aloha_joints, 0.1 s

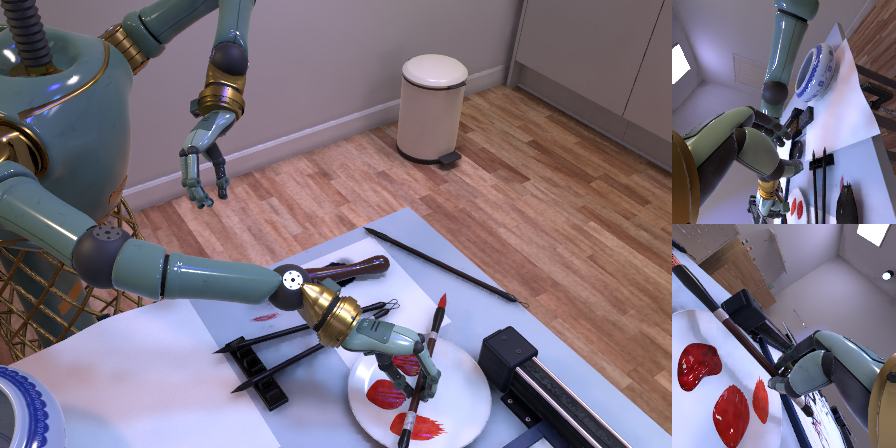R joints 87 28 76 45 33 31 -116, 660 -269 50, 46 -24 -85, 87 -4 48, 8, tips 12 27 105, 18 47 106, 3 48 105. L joints 125 23 68 111 -36 -12 -54, 346 -100 165, 32 -42 -85, 24 90 -36, 30, tips 12 -18 104, 18 -61 106, 4 -60 105. Torso joints 539. Camera 651 -715 693, -16 74 -66, 98 21 1
[2.189, 0.410, 1.179, 1.941, -0.627, -0.213, -0.941, 0.37, 0.012, -0.018, 0.104, 0.018, -0.061, 0.106, 0.004, -0.060, 0.105, 1.525, 0.485, 1.330, 0.793, 0.575, 0.534, -2.028, 0.10, 0.012, 0.027, 0.105, 0.018, 0.047, 0.106, 0.003, 0.048, 0.105, 0.539]

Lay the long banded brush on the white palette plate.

[2.189, 0.410, 1.179, 1.941, -0.627, -0.213, -0.941, 0.37, 0.012, -0.018, 0.104, 0.018, -0.061, 0.106, 0.004, -0.060, 0.105, 1.517, 0.488, 1.333, 0.784, 0.585, 0.515, -2.027, 0.00, 0.014, 0.042, 0.099, 0.017, 0.036, 0.102, 0.003, 0.044, 0.104, 0.539]
